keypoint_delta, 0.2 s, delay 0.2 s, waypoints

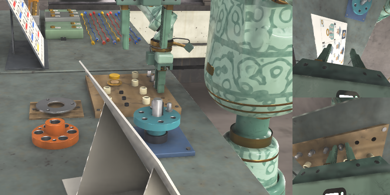R 61 498 1375, 0 100 1, 21 1 -98, 26. L 5 212 826, -1 100 9, 98 -1 19, 59. Base. Camera 515, 1 36 93, 100 -4 0

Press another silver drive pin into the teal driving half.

R500500501500499499500499499 L499500500501500499500500500
